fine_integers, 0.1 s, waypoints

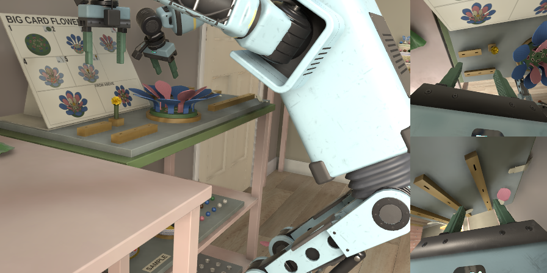R 626 -203 911, 1 -57 -82, 99 -9 8, 63. L 485 291 991, 0 0 -100, -36 -93 0, 71. Base. Camera -219 1121 1085, 44 -86 -25, -88 -47 5
62579,-20276,91051,19607,17457,-5363,6337,48459,29146,99093,30843,-5825,-63,7118,0,0,0

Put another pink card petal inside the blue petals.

68209,-25680,88448,18123,18139,-5691,6337,48519,29119,99088,30842,-5825,-70,7118,-24,41,2
